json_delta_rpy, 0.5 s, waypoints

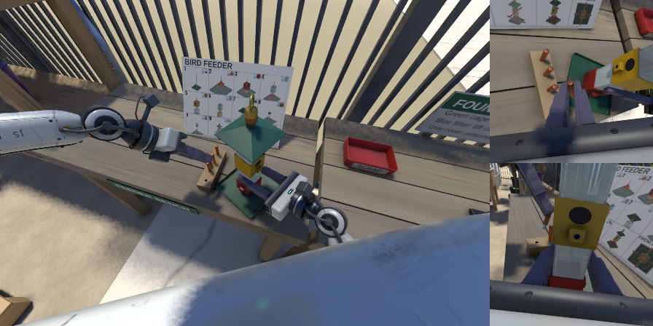R 424 -89 95, 80 55 -24, 57 -82 1, 52. L 482 33 128, 13 -63 -77, -50 -71 50, 10. Base. Head -12 54. Camera 142 -16 542, 58 -12 -81, -21 -98 0

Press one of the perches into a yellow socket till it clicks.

{"right": {"position": {"x": -0.2, "y": -0.1, "z": 1.0}, "rotation": {"roll": 0.0, "pitch": 0.0, "yaw": 0.1}, "grip": 0.35}, "left": {"position": {"x": 19.3, "y": -24.6, "z": 14.1}, "rotation": {"roll": -0.9, "pitch": 29.5, "yaw": 14.0}, "grip": 0.00}}
